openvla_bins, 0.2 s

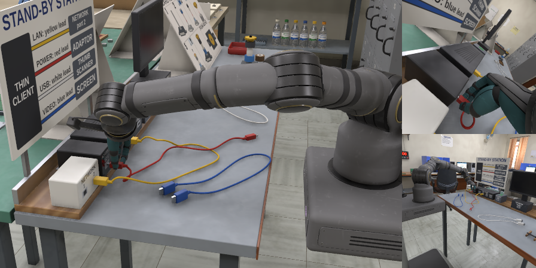R -180 59 1047, -17 87 47, 17 -44 88, 7, tips 12 28 104, 17 47 105, 4 48 105. Base. Camera 552, 2 -90 -43

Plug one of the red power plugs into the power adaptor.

126 128 128 128 128 128 0 128 130 126 128 127 127 128 127 128 128 128 128
